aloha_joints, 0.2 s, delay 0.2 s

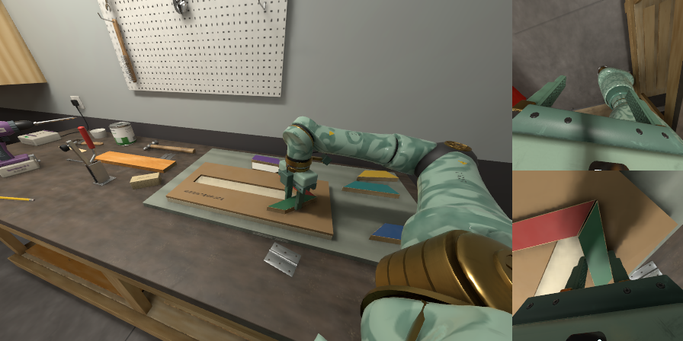R joints 122 88 -105 121 -125 118 99, 381 -420 62, -2 0 -100, -96 26 1, 38. L joints 163 66 -124 120 164 -123 92, 376 318 214, 0 0 -100, 0 -100 0, 110. Torso joints 259. Base. Head -43 31. Camera 166 -62 416, 62 -58 -52, -68 -73 0
[2.845, 1.147, -2.173, 2.099, 2.864, -2.150, 1.613, 1.00, 2.132, 1.537, -1.829, 2.116, -2.187, 2.055, 1.726, 0.34, 0.259, 0.000, 0.000, 0.000, -0.752, 0.545]

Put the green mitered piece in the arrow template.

[2.845, 1.147, -2.173, 2.099, 2.864, -2.150, 1.613, 1.00, 2.119, 1.537, -1.835, 2.117, -2.185, 2.031, 1.739, 0.25, 0.259, 0.000, 0.000, 0.000, -0.752, 0.545]
